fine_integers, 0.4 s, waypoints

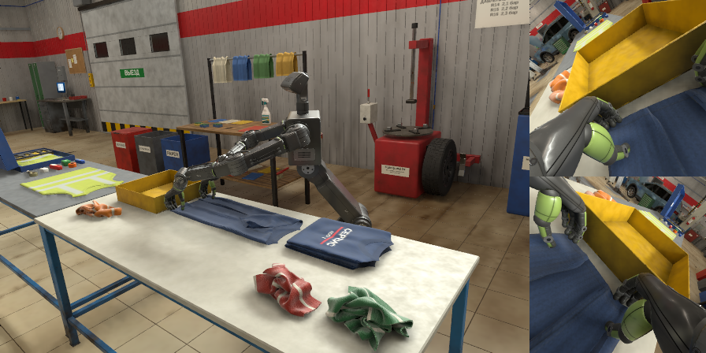R 557 63 18, 3 10 -99, 98 -21 1, 40, tips 15 18 124, 21 72 125, 4 74 125, -12 74 121, -28 76 109. L 670 222 19, -5 -9 -99, -88 48 0, 38, tips 15 -21 125, 21 -74 125, 4 -74 125, -12 -75 122, -27 -77 110. Base. Camera -47 2042 729, 13 -95 -29, -99 -12 -6
55666,6338,1753,-23912,-19430,-1402,3988,1456,1804,12441,2144,7226,12537,396,7357,12524,-1239,7443,12148,-2774,7604,10921,66991,22161,1924,15553,-26238,814,3828,1501,-2053,12469,2086,-7407,12528,421,-7355,12520,-1240,-7485,12168,-2745,-7744,10958,0,0,0

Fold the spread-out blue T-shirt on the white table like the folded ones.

55101,6404,1251,-23922,-19433,-1342,2540,1453,2460,12444,2107,6256,12579,397,6559,12520,-1237,6643,12145,-2779,6813,10920,66426,22404,1532,15511,-26185,704,2468,1505,-2647,12438,2086,-6614,12526,425,-6723,12502,-1237,-6679,12164,-2749,-7224,10957,-3,-11,2
